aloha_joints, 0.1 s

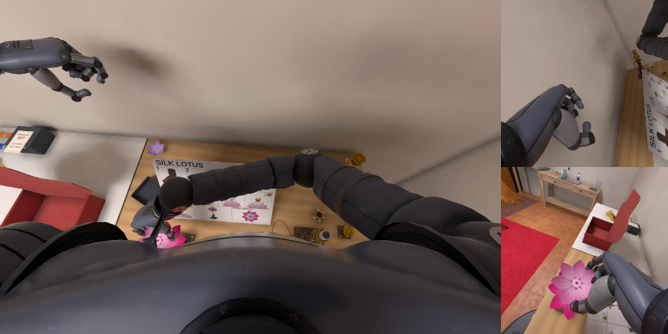R joints 44 -11 -95 98 48 -59 31, 145 266 246, -36 3 -93, 13 99 -2, 45, tips 15 5 125, 15 87 125, 6 43 71, -10 40 63, -21 39 57. L joints 120 93 -115 107 -44 59 124, 443 348 494, 15 -31 -94, -48 81 -35, 17, tips 17 -25 107, 17 -69 108, 6 -44 75, -10 -40 66, -21 -39 59. Torso joints 918. Base. Head 0 66. Camera 109 2 806, 41 0 -91, 0 -100 0
[2.094, 1.629, -2.000, 1.871, -0.771, 1.023, 2.161, 0.17, 0.017, -0.025, 0.107, 0.017, -0.069, 0.108, 0.006, -0.044, 0.075, -0.010, -0.040, 0.066, -0.021, -0.039, 0.059, 0.775, -0.185, -1.663, 1.710, 0.830, -1.024, 0.546, 0.47, 0.015, 0.005, 0.125, 0.015, 0.087, 0.125, 0.006, 0.043, 0.071, -0.010, 0.040, 0.063, -0.021, 0.039, 0.057, 0.918, 0.000, 0.000, 0.000, 0.001, 1.150]

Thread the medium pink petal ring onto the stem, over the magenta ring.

[2.095, 1.629, -1.999, 1.870, -0.771, 1.024, 2.162, 0.17, 0.017, -0.025, 0.107, 0.017, -0.069, 0.108, 0.006, -0.044, 0.075, -0.010, -0.040, 0.065, -0.021, -0.039, 0.059, 0.720, -0.187, -1.645, 1.695, 0.797, -1.042, 0.510, 0.43, 0.015, 0.007, 0.125, 0.015, 0.085, 0.125, 0.006, 0.043, 0.072, -0.010, 0.040, 0.063, -0.021, 0.039, 0.058, 0.917, 0.000, 0.000, -0.001, 0.003, 1.150]
